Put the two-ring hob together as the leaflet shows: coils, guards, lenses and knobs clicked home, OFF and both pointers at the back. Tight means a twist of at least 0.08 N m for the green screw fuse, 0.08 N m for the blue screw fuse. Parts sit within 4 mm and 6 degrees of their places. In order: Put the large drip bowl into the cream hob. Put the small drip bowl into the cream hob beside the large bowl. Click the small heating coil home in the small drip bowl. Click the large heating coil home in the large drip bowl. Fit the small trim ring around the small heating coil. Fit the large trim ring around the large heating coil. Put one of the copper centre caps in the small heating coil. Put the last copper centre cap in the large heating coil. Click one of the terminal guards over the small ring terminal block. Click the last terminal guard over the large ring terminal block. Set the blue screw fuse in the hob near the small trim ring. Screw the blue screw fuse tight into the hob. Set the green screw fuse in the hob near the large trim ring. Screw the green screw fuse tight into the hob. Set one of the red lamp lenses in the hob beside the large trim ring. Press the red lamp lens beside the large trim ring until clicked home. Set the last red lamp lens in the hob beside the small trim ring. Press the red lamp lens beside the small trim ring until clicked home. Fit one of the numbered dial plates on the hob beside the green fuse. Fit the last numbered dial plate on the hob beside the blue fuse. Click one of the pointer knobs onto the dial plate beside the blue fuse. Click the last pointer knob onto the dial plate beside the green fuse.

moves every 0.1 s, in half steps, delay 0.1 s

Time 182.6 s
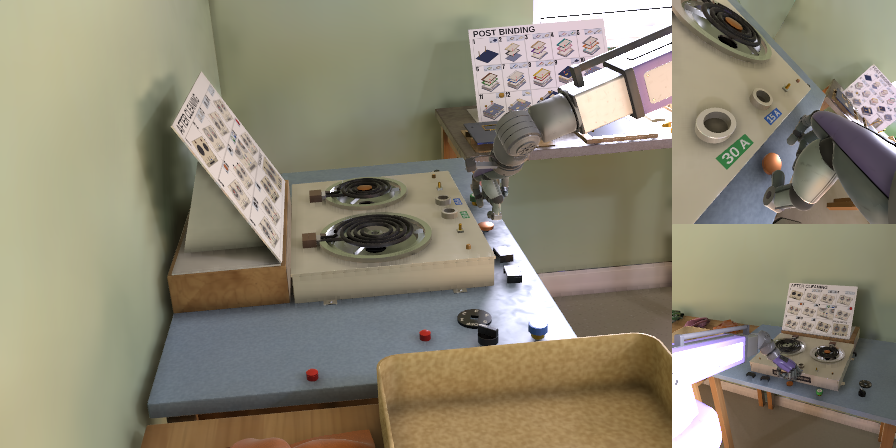C523 R557656614500600500478500598021t517520605i517577605m506536587r492531578l482532570e591598591

R502532501
R502526501
R502518501
R502512501
hold
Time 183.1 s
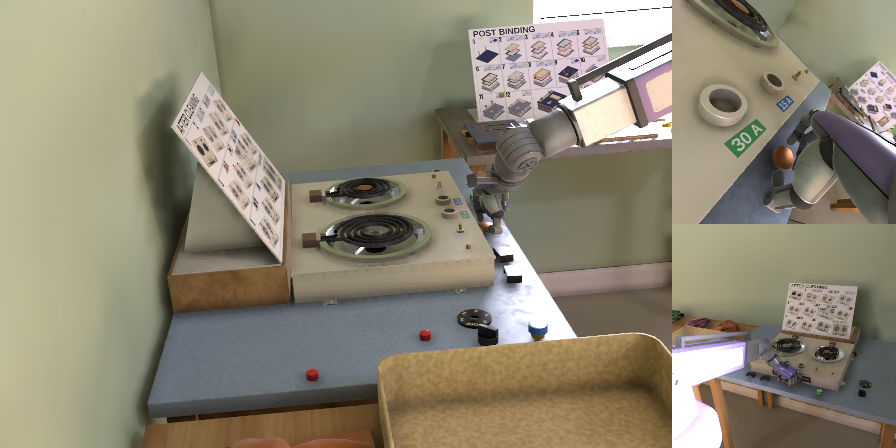C523 R558663615500600500477500597021t517520605i517577605m506536587r492531578l482532570e591604591

R500502500
Rt500502499i500498500
Rt500505499i500495500
hold
Rt500504499i500495500
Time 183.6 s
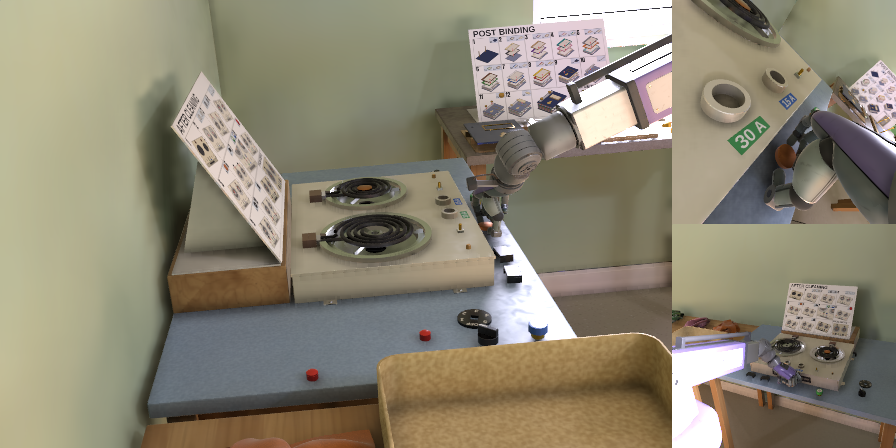C523 R558664614500600500477500597017t517523605i517574605m506536587r492531578l482532570e591605591

Rt500503499i500495500
Ri500495500
Rt501502500i501495500
Rt500499500i500498499
Rt500502499i501496498m501498496r500499496l501500497
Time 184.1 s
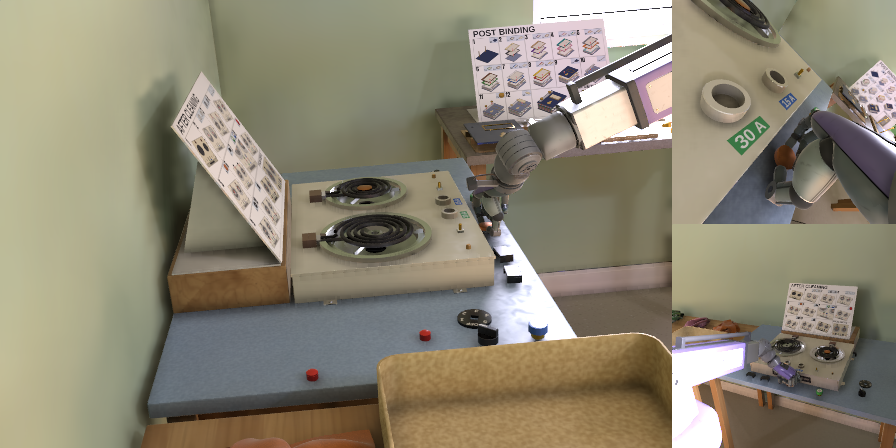C523 R558664614500600500477500597012t517525604i517569606m506536587r492531578l482532570e591605591

Rt500503498l502499496
Rt500506498i501495498m501498496r500499496
Ri501494498m500498496r500499496l502499496
Rm500498496r500499496l501499496
Rm500499496r500499496l501499496
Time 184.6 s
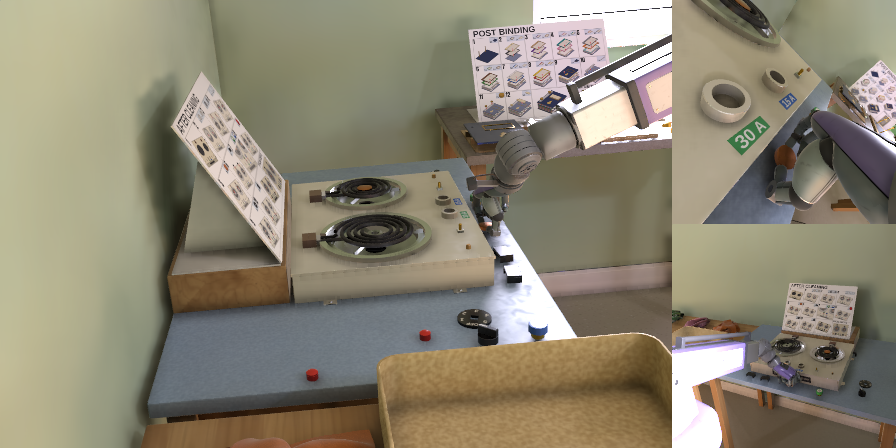C523 R558664614500600500477500597010t517526603i518568605m507534582r492530574l483531566e591605591

Rm500499496r500499496l501499496
Rm500499496r500499496l501500497
Rt501504499m500499496r500499496
Rm500499496r500499496l500501498
R501496503
R501492503m500500497r500500496l500501498
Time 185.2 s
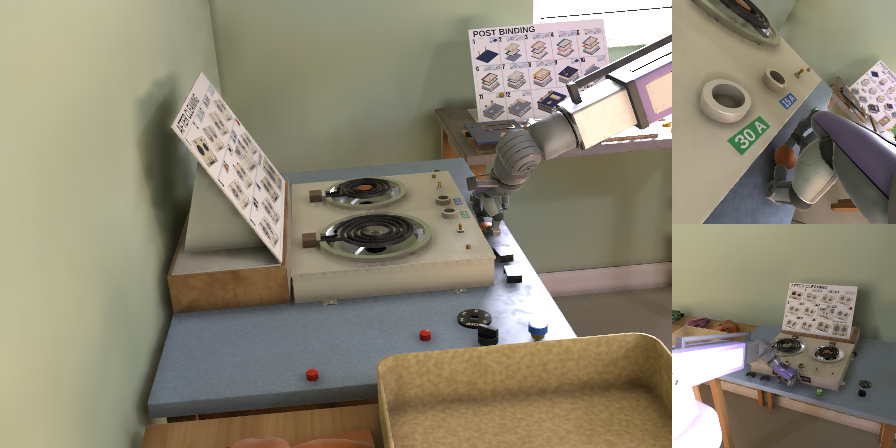C523 R558664614500600500477500597009t518526604i518568605m507532575r492528568l484530559e591605591

R502478501
R502456501
R500430500500498500500m500501498r499500497
R494408498500496500500
R479404489500484500500
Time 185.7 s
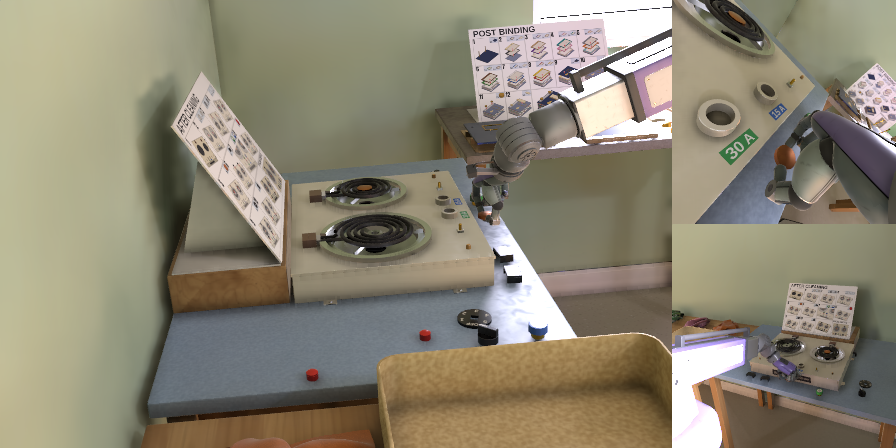C523 R558658615500600500477500597009t518526604i518568605m507532572r492528565l483531557e591598591

R453416477500468500500
R429438463500450500500
R407456452500436500500
R397474445499430502500
R391486444499426502500
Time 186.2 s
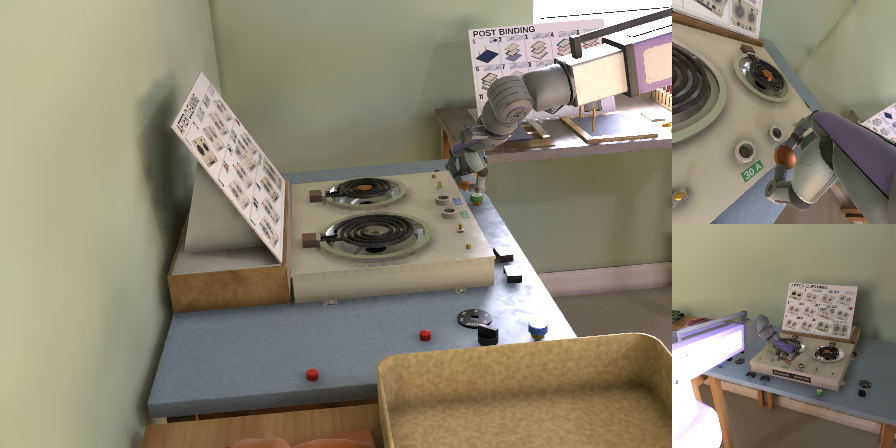C523 R544638607501600500448500585009t518526604i518568605m507533570r492528564l483531557e586583588

R391490444499424502500
R391492444499424502500
R392494442498424503500
R391498444498424503500
R401508450498432503500
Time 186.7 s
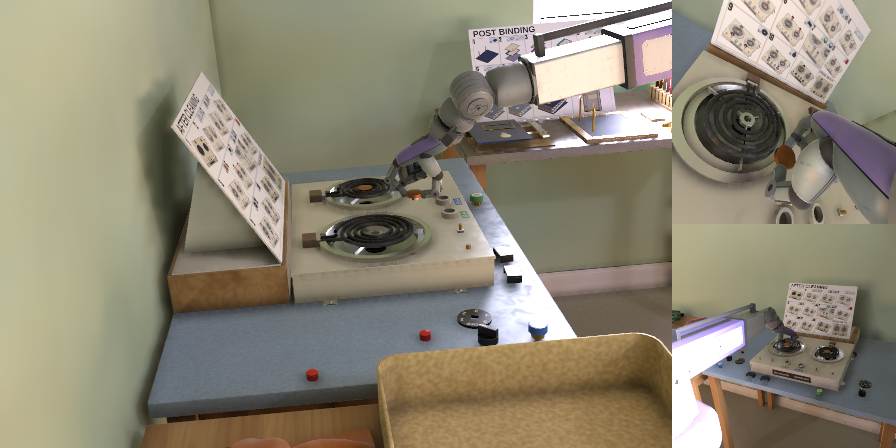C523 R517635592501600501407501537009t518526604i518568605m507533570r492528564l483531557e569581588

R421522461499444502500
R448530474499462502500
R475530486496480502500
R493522496
R500510500499498502500
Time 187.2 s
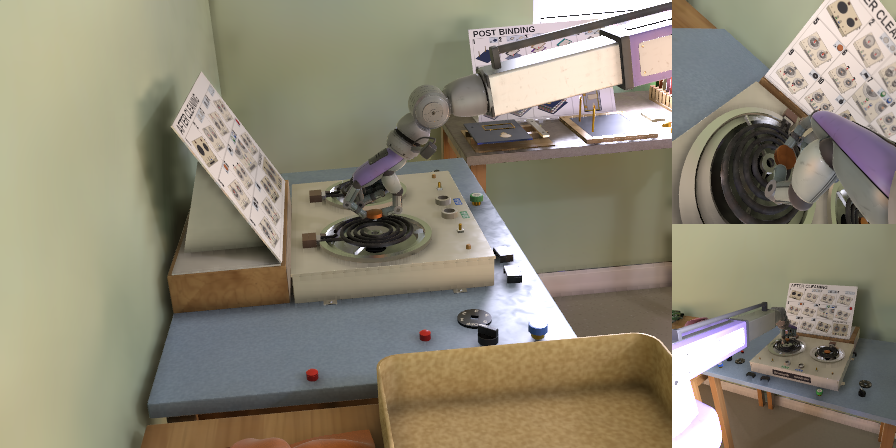C523 R500641583501600500400501496009t518526604i518568605m507533570r492528564l483531557e552586590

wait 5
R503496502
hold
hold
hold
R502506501
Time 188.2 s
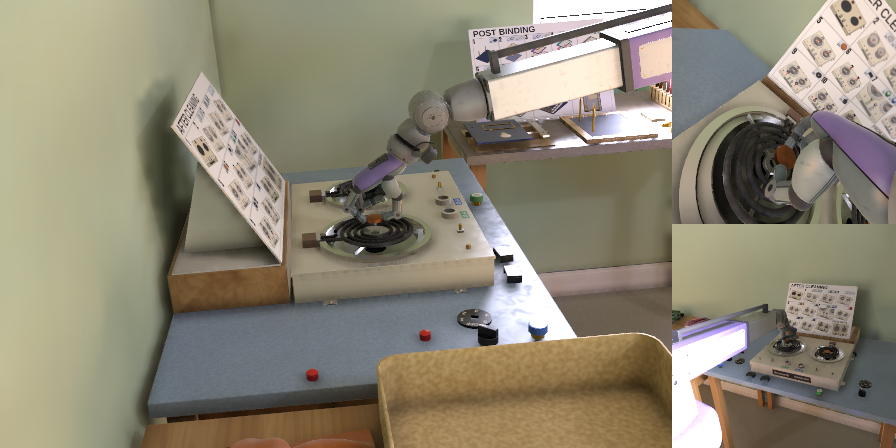C523 R500642582500600500400500495009t518526604i518568605m507533570r492528564l483531557e552587590

R503514502
R503516502499500502500
R503512502
R502508501
hold
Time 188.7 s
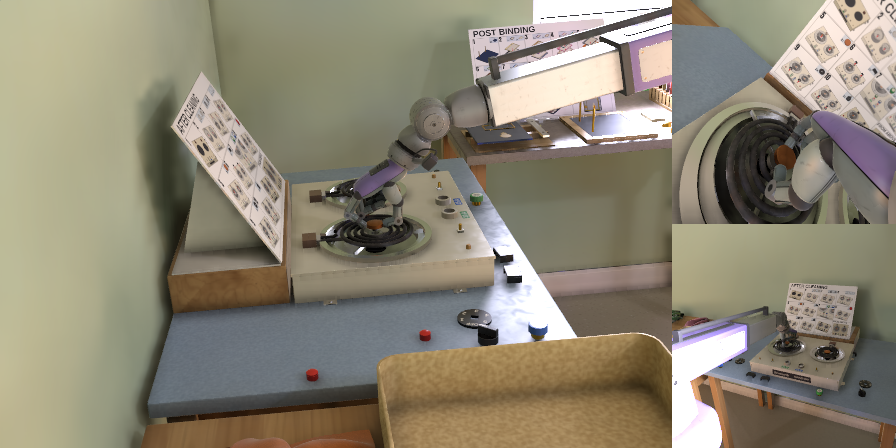C523 R500645583499600500400499495009t518526604i518568605m507533570r492528564l483531557e552590590

R502498501
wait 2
Rt500502499i500497499r500500499
R502496501t500499500i500500499r500500499l500500499
Ri500501500r500500499l499500500
R501492503r499500500l500500501
R501484503t500499500i500501500r500500501l500500501
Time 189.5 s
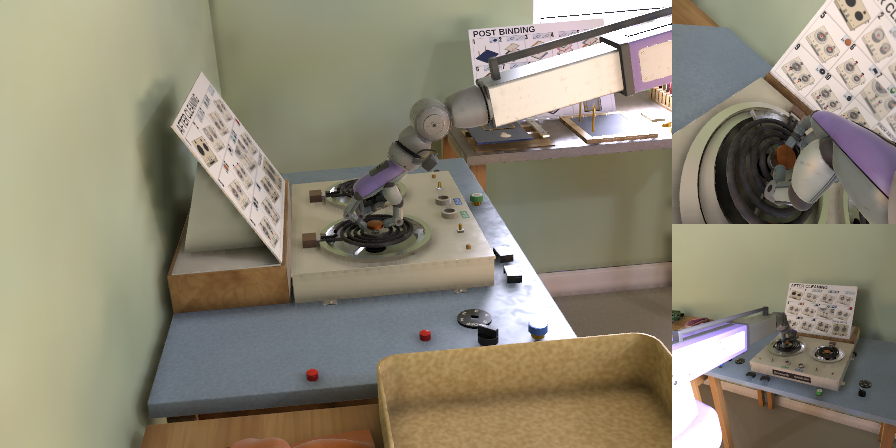C523 R500645582499600500400499495011t518525604i517570605m507533570r492528564l483531556e552590590

R502472501t500498500i500501500
R502464501t499495501i499504500l501500500
R502460501i500504500r500500499
R502472501t499498501m500501508r500500503l500500502
R503486502i500501500m500502509r499502509l500500509
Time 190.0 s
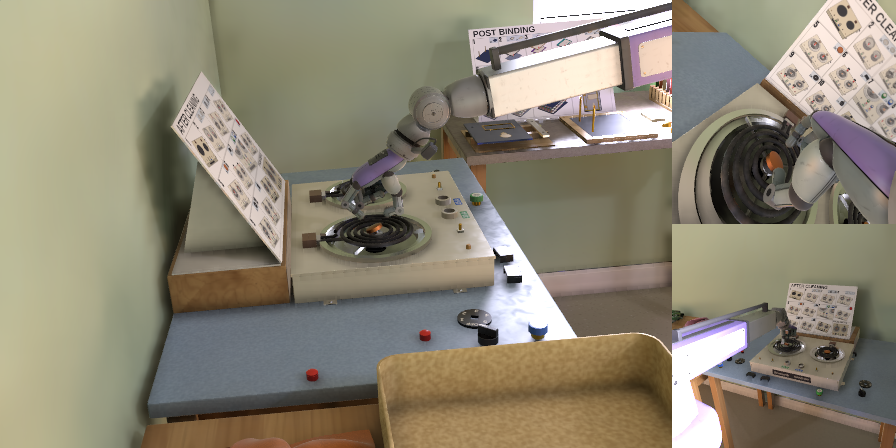C523 R500639582499600500400499495016t517521605i517573605m507533570r492528565l483531557e552585590

Rt500501500m500502509l500500507
Rm499503508l500501509
R502498501m499502507r500501503
Rt500500501i500501502
Rt500495506i498508508
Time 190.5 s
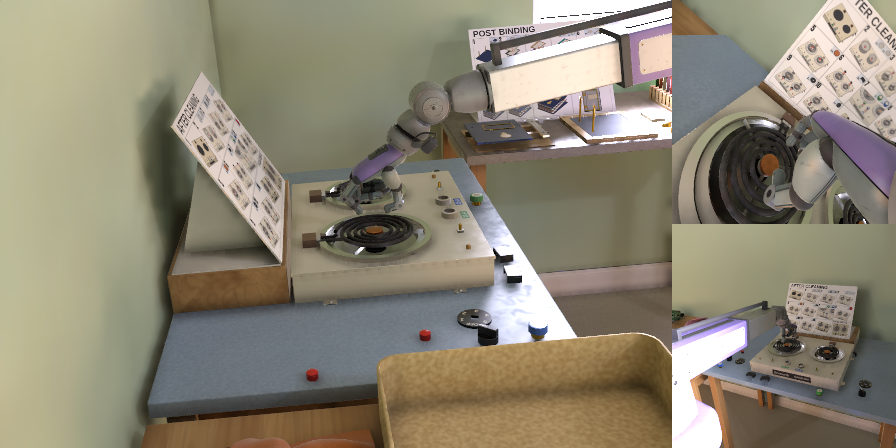C523 R500638583499600500400499495018t517521605i517574605m506536583r491530575l482531566e553584590

Rt502485513i498518513m500500502r500500501l500501502
Rt501475515i499523511l500501502
Rt497474511i500518506r500501502l500501502
Rt499483504i501510501l500501502
Rt499491501i500506500
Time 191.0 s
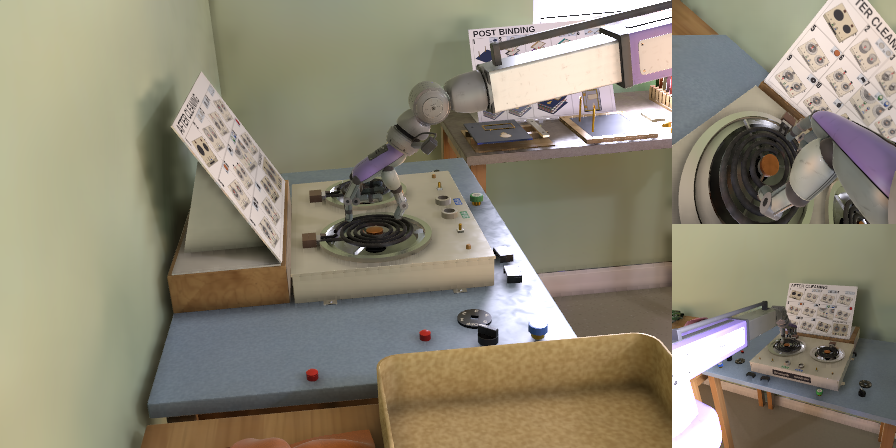C523 R500638583499600500400499495053t518499621i515597619m506536586r491531577l482532569e553584590

hold
Rl500500501
R509494501500506500500t498505500i500498501
R521488501500514500500t498509500i500494502
R548484500500532500500t499511500i500491503
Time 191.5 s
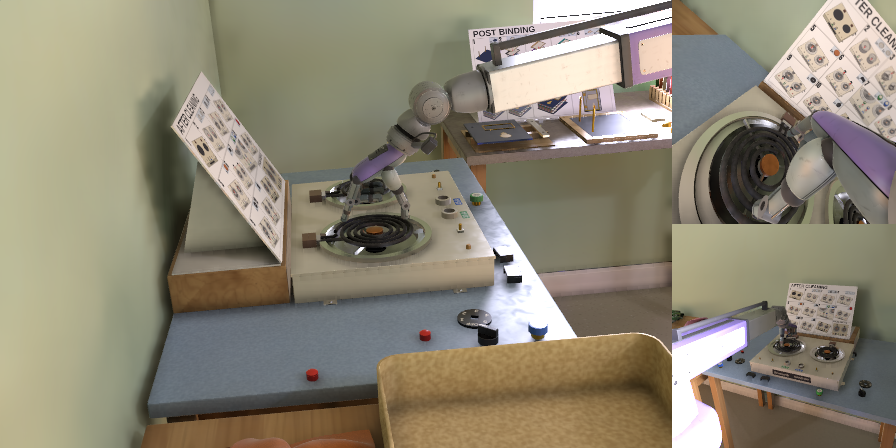C523 R500638583499600500400499495064t517490622i515603619m506536586r491532578l482533570e553584590

R579484499501552498500t499511500i499490503
R604488498500570500500t500510500i500490502
R620494499500584500500t500511500i500490502
R627502499501588498500t500506500i500499500
R629510500501590498500i500495501m500500499r500499498l501500499
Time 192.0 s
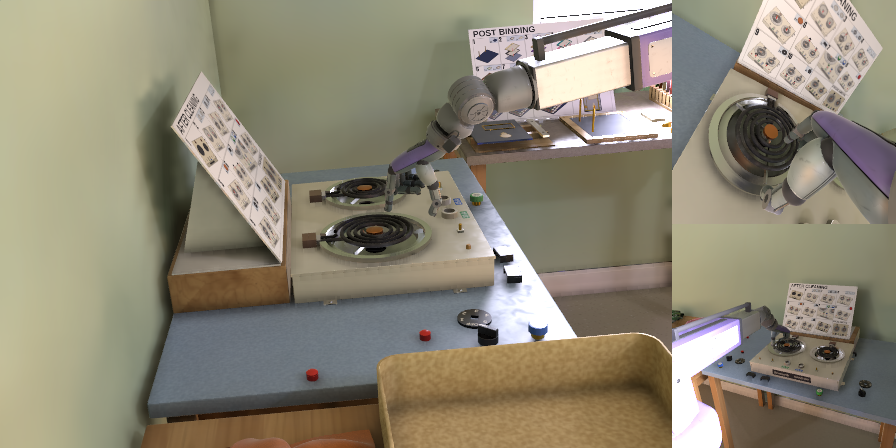C523 R520635582499600499409500542040t515507622i515589622m506536586r491532578l482533570e571581579

R630520501501592498500t500495499i500499500m500501500r500500499l501500501
R626528501501588498500t500498500i500495501
R615540498502580497500t500500499i500496500m500500501l500500501
R595550500502566497500t500502500
R567550500499548497500t500503500
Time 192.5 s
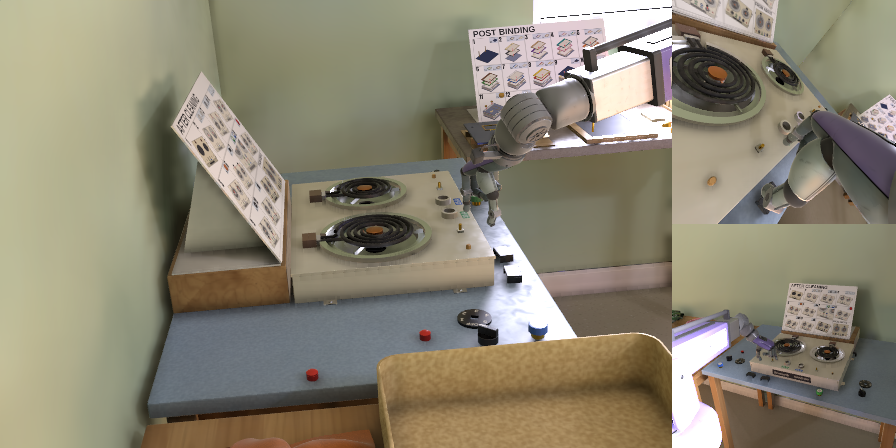C523 R551641582499600500463500593037t515508622i515584623m506537586r491532578l482532570e589586566

R538540501499528497500t500503500
R516524501t500503500
Rt500503500
hold
hold
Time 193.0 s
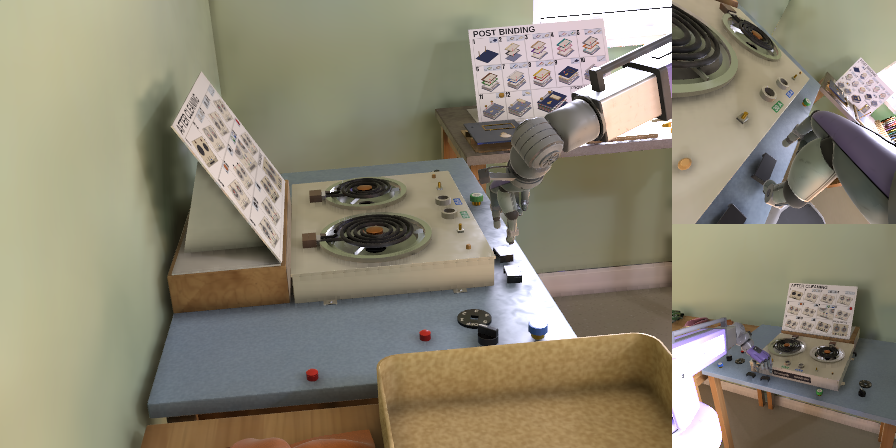C523 R560650582500600500485500599032t515512622i516582623m506536587r491532578l482532570e591593564

R501514503
R499530502
R499542502
R502542501498500499500
R502534501
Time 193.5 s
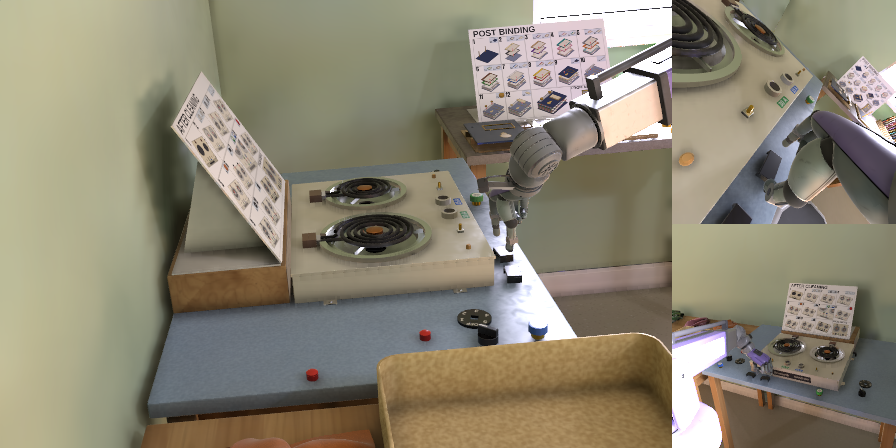C523 R560655582500600500485500599031t515513622i516582623m506536587r491532578l482532570e590597564

R502522501
R501510503
hold
hold
R502498501i499495500
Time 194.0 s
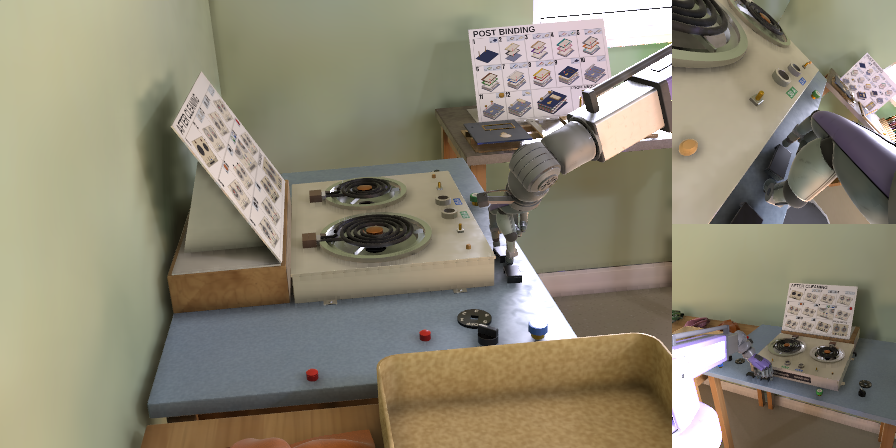C523 R560660582501600500485500599031t515513622i516582623m506536587r491532578l482532570e590602564

Rt500503500i499492500
Rt500504500
Ri500494500
Ri500496500
Rt500502500i500496500
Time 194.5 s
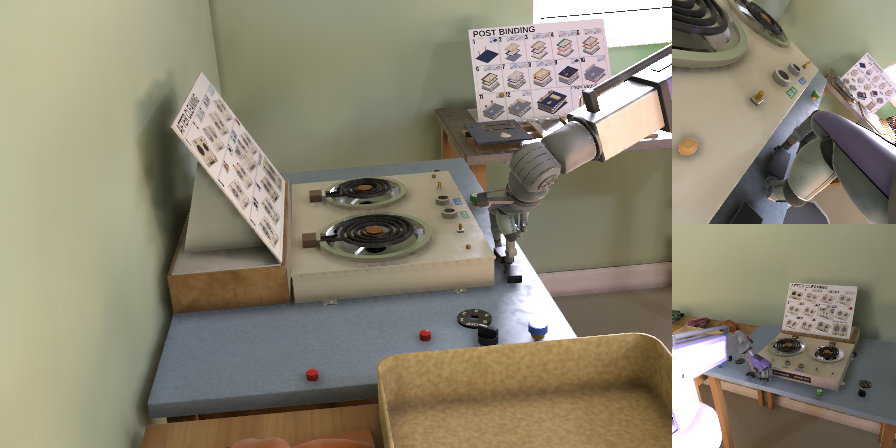C523 R560660582501600500485500599023t515517622i515574623m506536587r491532578l482532570e590602564

Rt500502500i500496500
Rt500499500i501500500
Rt501516496i502484497m500500498r500499498l501500499
Rt503533489i505468490m500498496r500499496l501499496
Rt505543481i507458482l502499496
Rt505541482i506458482m500498496r500499496l502499496
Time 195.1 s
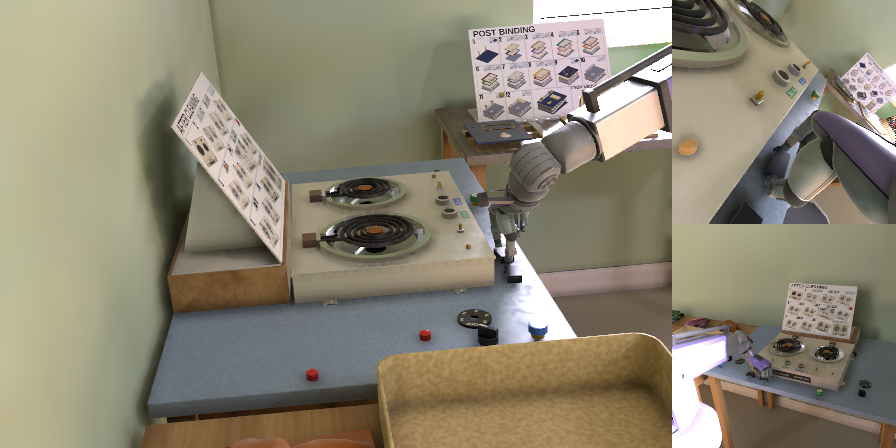C523 R560660582501600500485500599019t515519622i517570623m506536585r492531577l482532569e590602564

Rt506542482i504457481m501498496r500499496l502500496
Rm501498496r500499496l501500496
Rm501499496r500499496l501499496
Rm500499496r500499496l501499496
R502496501m500499496r500499496l501500496
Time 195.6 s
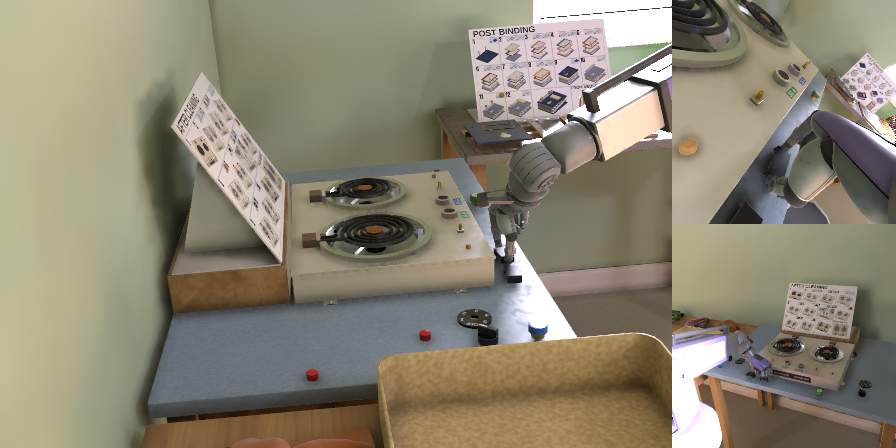C523 R560660582501600500485500599016t515520622i515570623m507533579r492530571l483531562e590602564

R502494501m500499496r500499496
R502482501m500499496r500499496
R501468503m500500496r500500496l500501498
R501448503
R501432503
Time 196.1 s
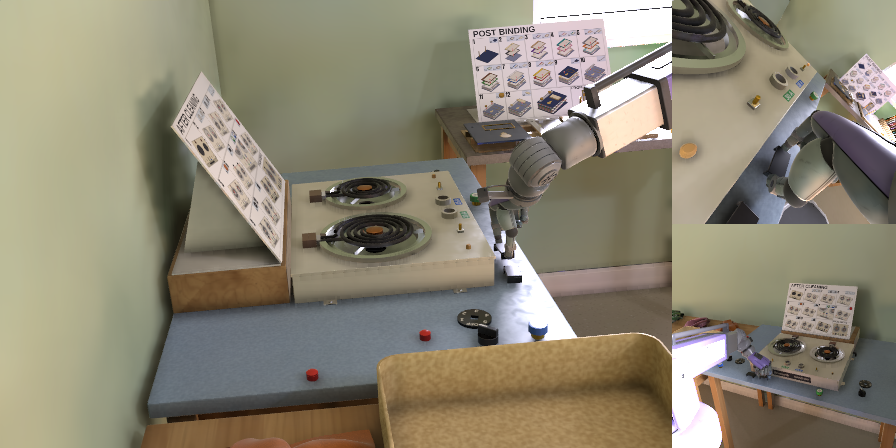C523 R560657582501600500485500599016t515520622i515570623m507531573r492528567l484531558e590599564

R502420501t506542481m500501498r500500497
R502420501
R502430501
R502448501
R503470502
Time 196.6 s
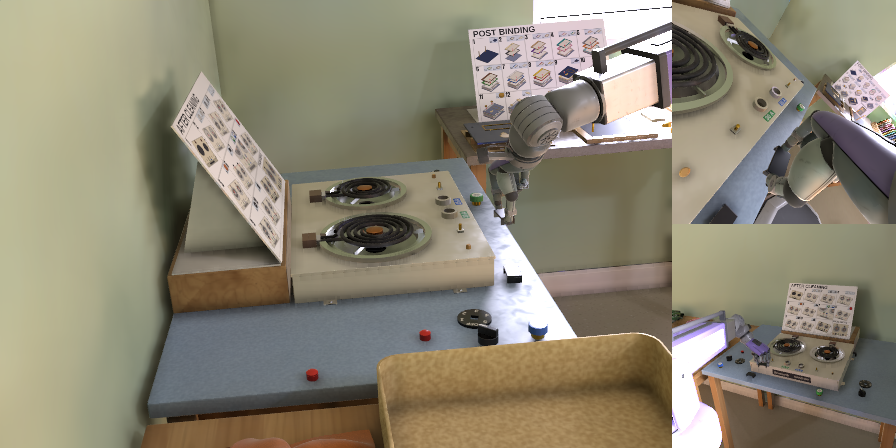C523 R560639582501600500485500599016t516520622i515570623m507533570r492529564l483531556e591584564

R501486503
R501496503
hold
hold
hold
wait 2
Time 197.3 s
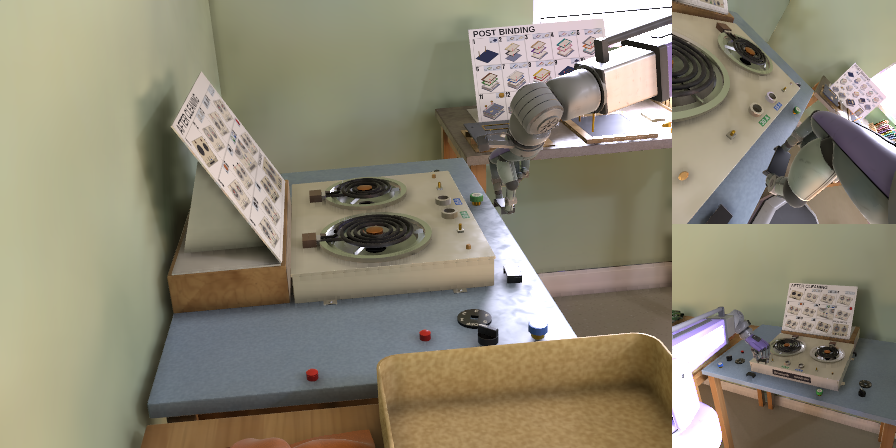C523 R560635582501600500485500599016t516520622i515570623m507533570r492529564l483531556e591581564

R501500503
hold
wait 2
B503501500
B513502500
B527504500
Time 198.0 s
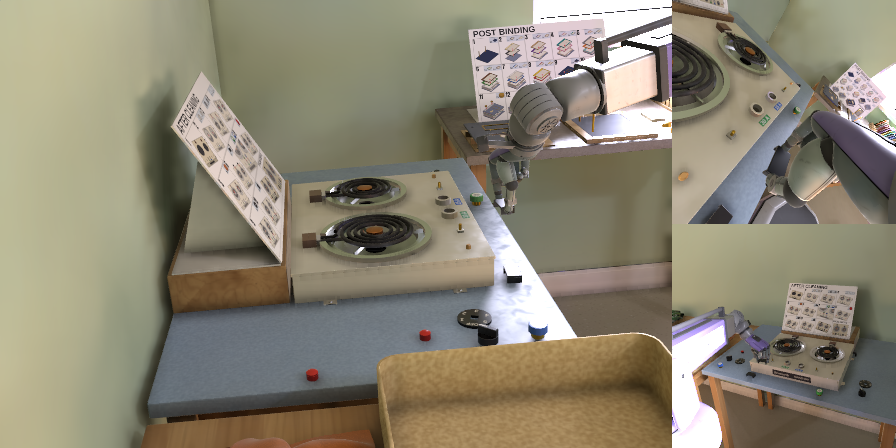C523 R560635582501600500485500599016t516520622i515570623m507533570r492529564l483531556e590581564

B540506500
B549507500
B553508500
B550507500
B545507500
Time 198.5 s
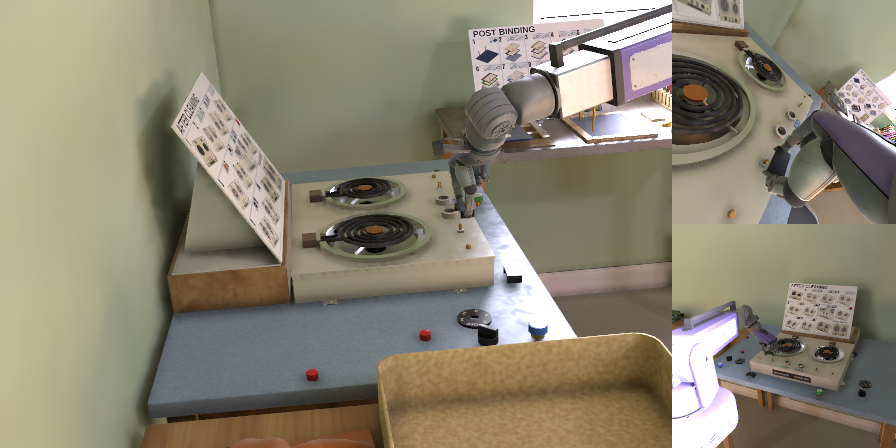C523 R539636581501600500485500599016t516520622i515570623m507533570r492529564l483531556e570581563

B534505500
B521503500
hold
hold
hold
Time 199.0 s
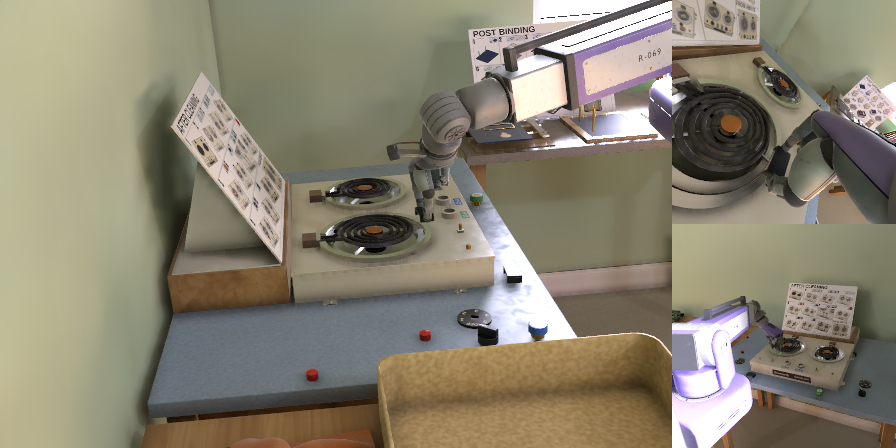C523 R523636580501600500485500599016t516520622i515570623m507533570r492529564l483531556e554581562

hold
hold
hold
hold
R491498513
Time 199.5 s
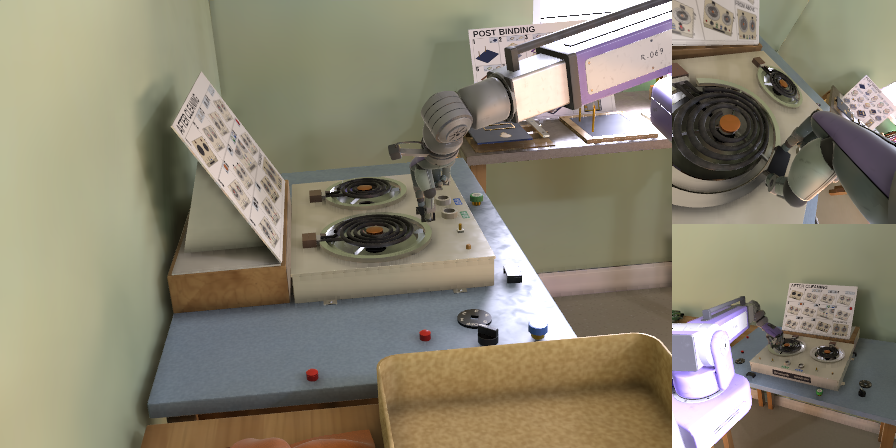C523 R523636580501600500485500599016t516520622i515570623m507533570r492529564l483531556e554581562

R479498529
R457498551497502501500t504541482
R444498568496504500500
R433500581494506501500
R427500586
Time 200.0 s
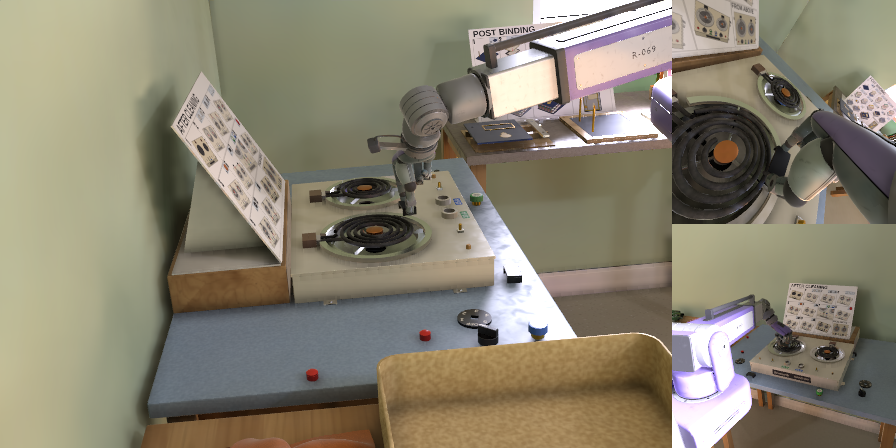C523 R514635591501600497487503599016t516520622i515570623m507533570r492529564l483531556e547581569

R426498588497504501500
R426498588496504500500
R425498587494504501500
R425498587496504502500
R426498588496504502500
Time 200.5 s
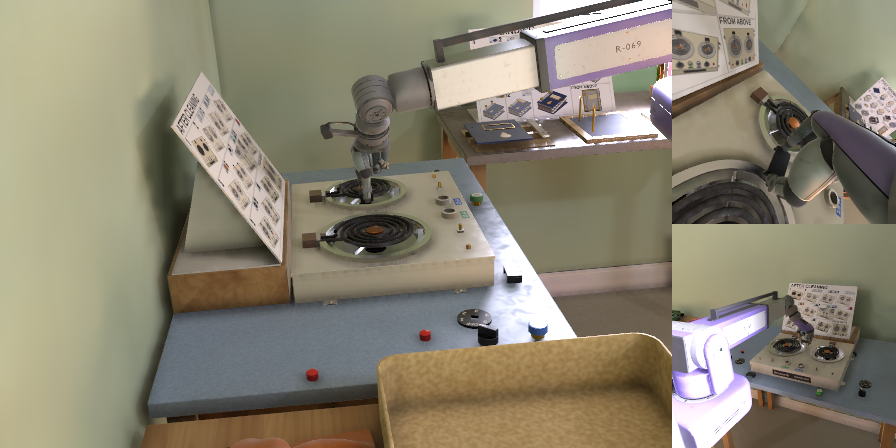C523 R497636610501600493490507599016t516520622i515570623m507533570r492529564l483531556e527580588

R427498586497504501500
R428498585497504501500
R430500583496504502500
R439506575496504502500
R453512558
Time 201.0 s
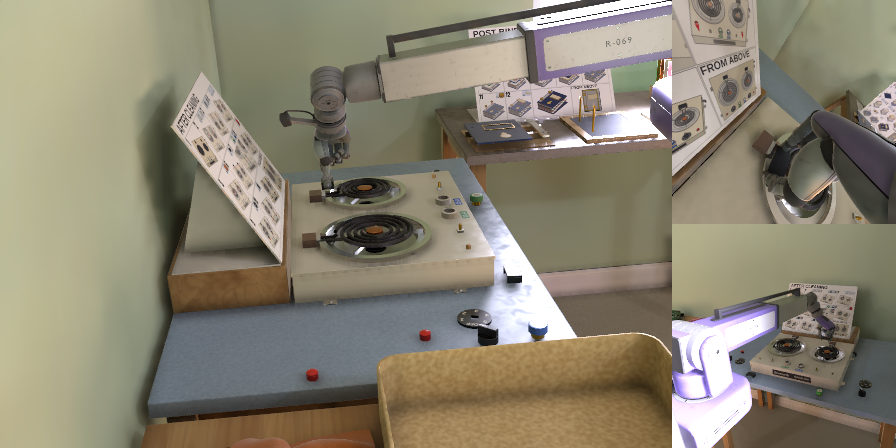C523 R476636633501599489494511599016t516520622i515570623m507533570r492529564l483531556e507580608

R472516536
R487516516
R500510504
hold
R502498501
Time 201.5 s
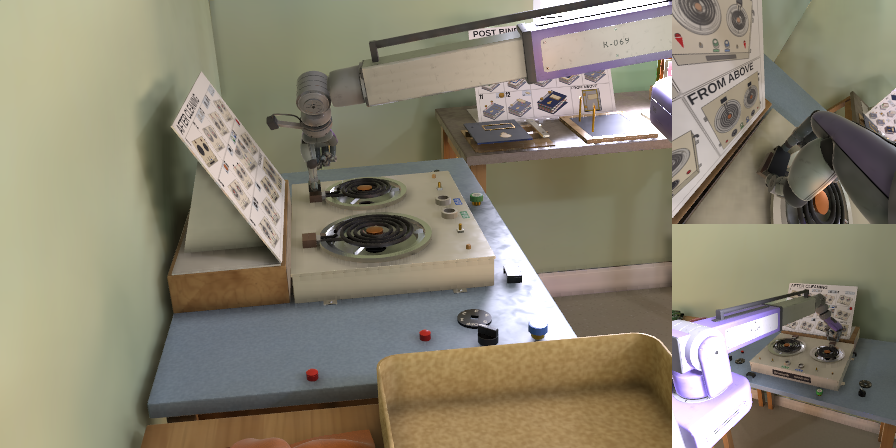C523 R470640639500599489495511599016t516520622i515570623m507533570r492529564l483531556e500583615

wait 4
R503496499
hold
hold
hold
R503504502497502501500
R505510503496502502500
R504510500496502502500
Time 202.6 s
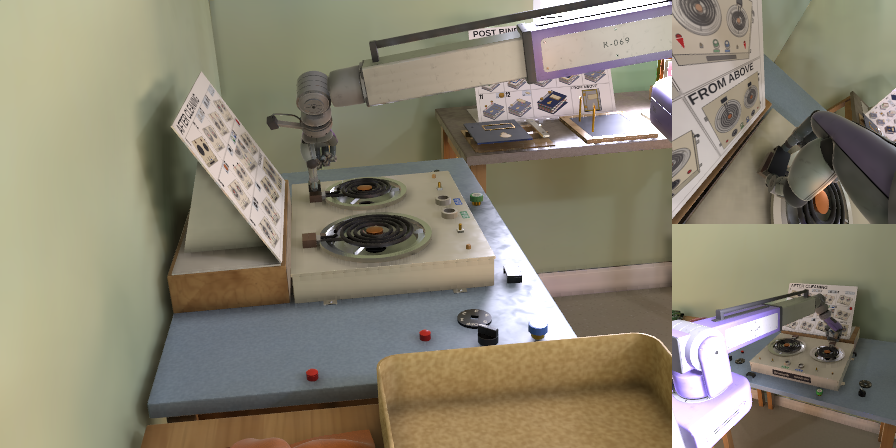C523 R470640639500599488495512599016t516520622i515570623m507533570r492529564l483531556e500583615

R504504498
R502502497504500500500
R502504497512500500500
R502506497516500501500
R502508497516500501500
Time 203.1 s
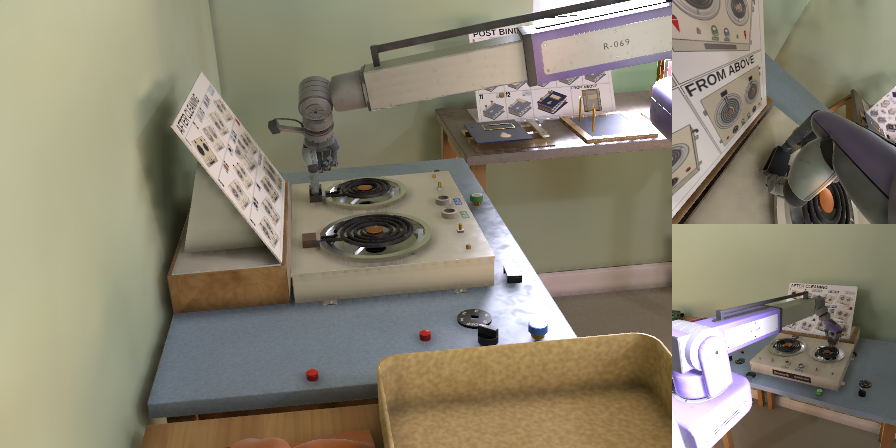C523 R470642639499599489496511599016t516520622i515570623m507533570r492529564l483531556e501586614

R503506499512500500500
R502506501
hold
hold
R503504499
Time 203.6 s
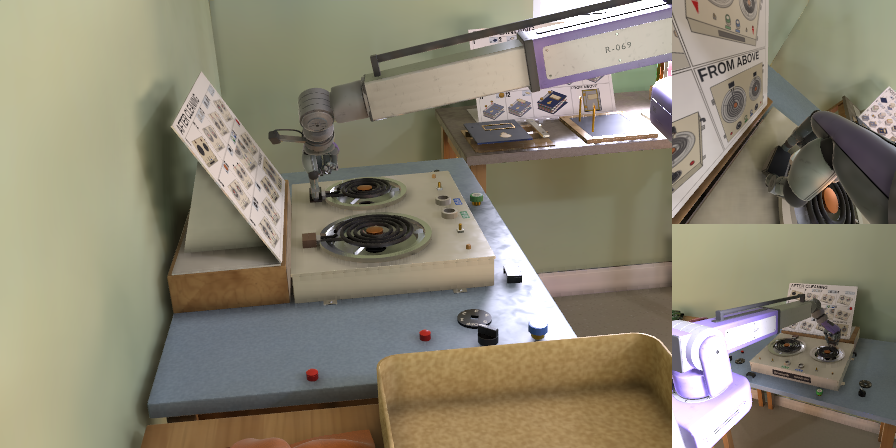C523 R470644639499600499496501600016t516520622i515570623m507533570r492529564l483531556e501589610

R503508499499500502500
R502510501
R502514501
R502518501
R502520501
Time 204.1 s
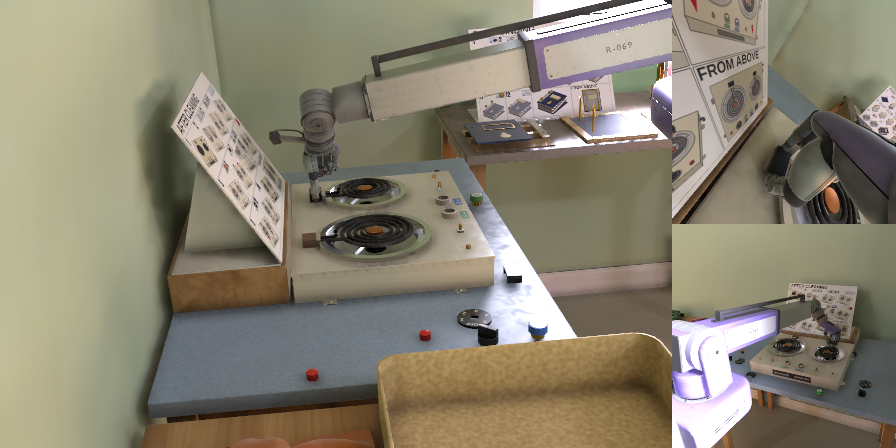C523 R470644639498600498496502600016t516520622i515570623m507533570r492529564l483531556e501590610

R504524500
R502526501
R502526501
hold
hold
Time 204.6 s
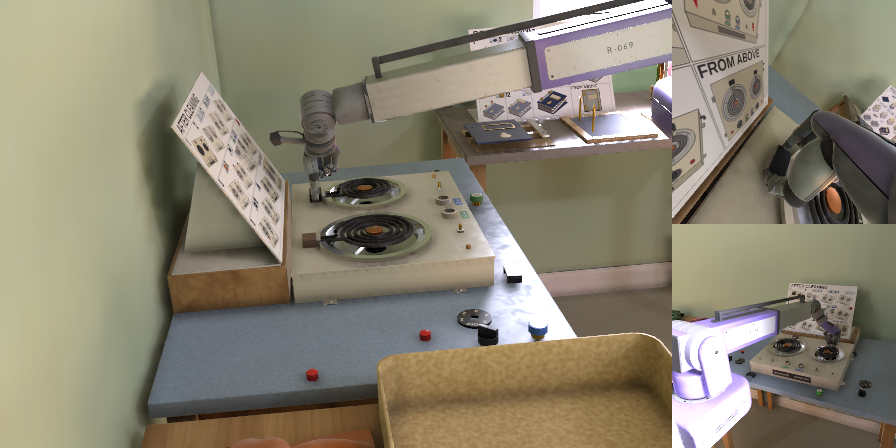C523 R470645639497600498496501600016t516520621i515570623m507533570r492529564l483531556e501590610

R502510501
R502496501
R502492501
R503492502
R503492502
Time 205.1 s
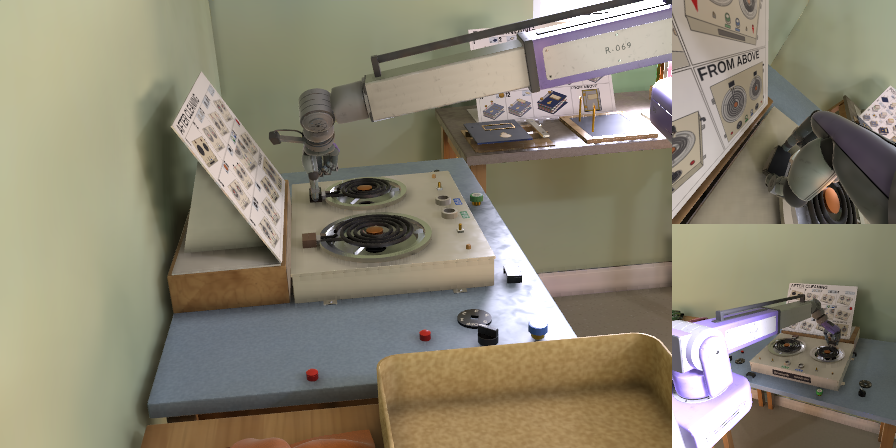C523 R470644639498600498496502600016t516520622i515570623m507533570r492529564l483531556e501589610

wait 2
Rt501523493i503477494r500500499
R503494499t500501500i499500500r500500499
Rt500499500i500501500r499500500
Rr499500500
R502494501t500500499i501500500r500500499
R502492501t500499500i500501500m500500501r501500500l500500501
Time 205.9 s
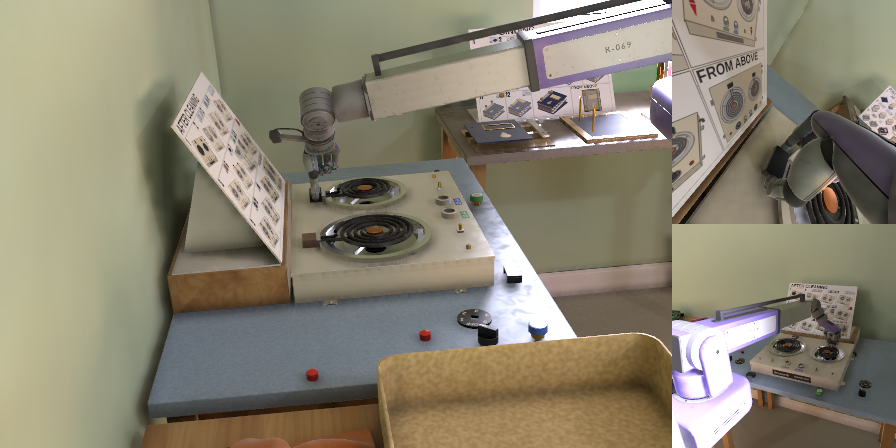C523 R470644639498600498496502600020t516518622i515573623m507533570r492528565l483531556e501589610

R502484501t500496499i500504500m500500502r500500501l500500502
R502476501t500493500i500510500m500500506r500501506l500500507
R502466501t499496500m500501505l500499508
R502464501t499499501i500505500m499502511l499500506
R502474501m499503510r499502505l500500506
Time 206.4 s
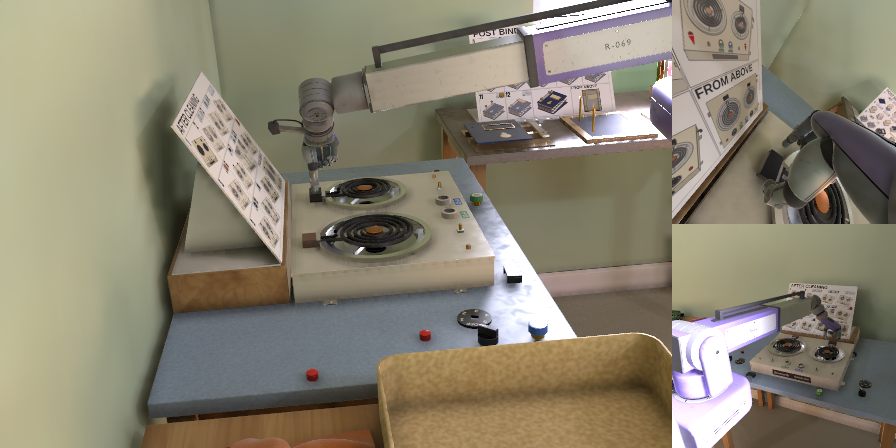C523 R470638639498600498496502600030t515512622i515582623m507533576r492529570l483531562e501585611

R502488501i500499500r499502505l500500505
Rt500501500m500501504l500500505
Rm500501503r500501503l500501503
Rr500500502l500501502
R510500495t500499500i500501500l500501502
R523500484t500499500l500501502
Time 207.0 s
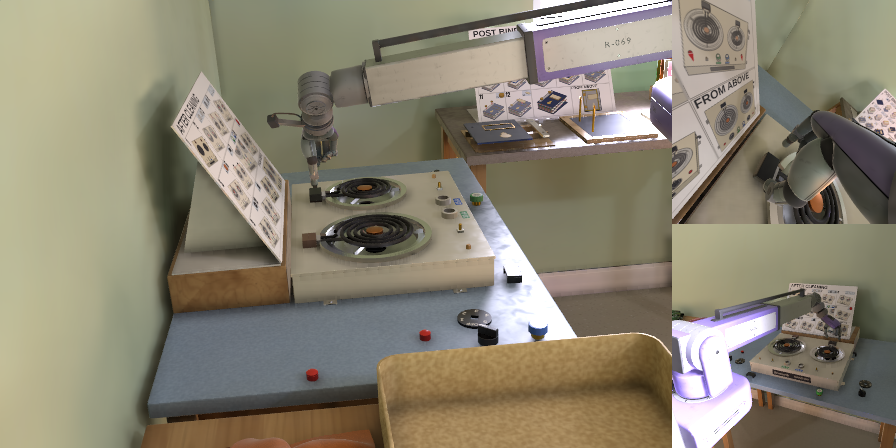C523 R470636639498600498496502600030t515514622i515581623m506536586r492532577l482531569e501582611

R544498464
R569498442
R587498425501502498500
R599498417
R601498413501504498500
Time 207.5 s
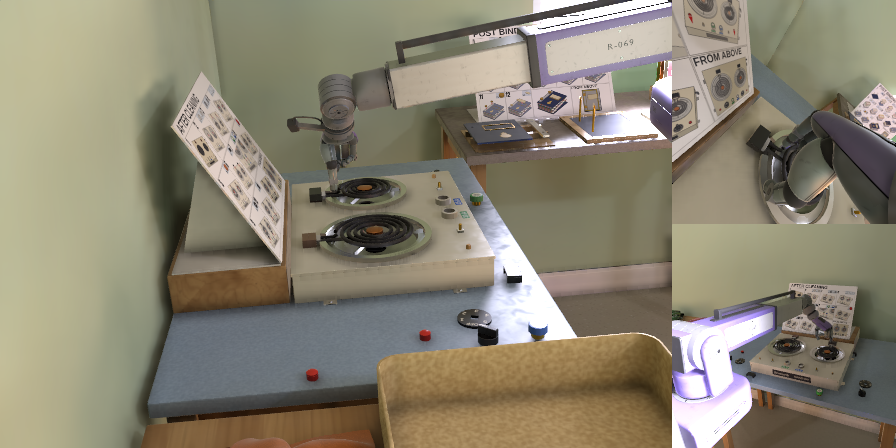C523 R483636628498600498496501600031t515513622i515582623m506536587r492531578l482532570e514582601

R603500412
R601500413498502499500
R601500413498502499500
R600502415499502497500
R601506413499502497500
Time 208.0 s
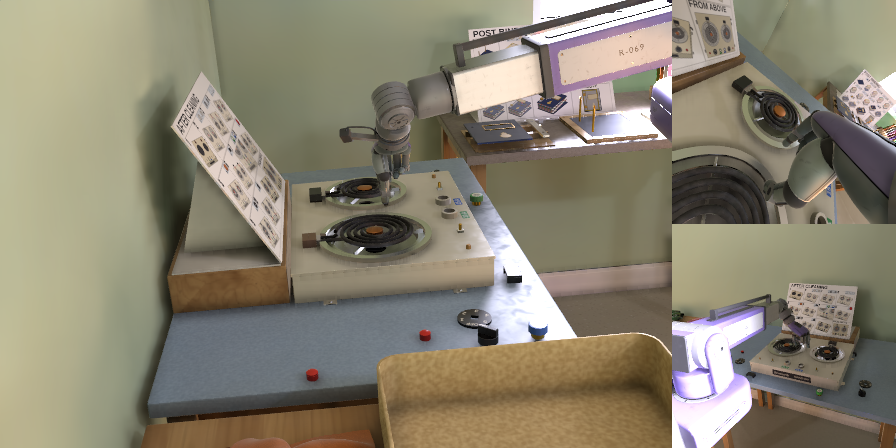C523 R508637606498600499498501600031t515513622i515582623m506536587r492531578l482532570e538582583

R601508413499502497500
R599508414499504497500
R600510412
R600514412
R600516415498502499500
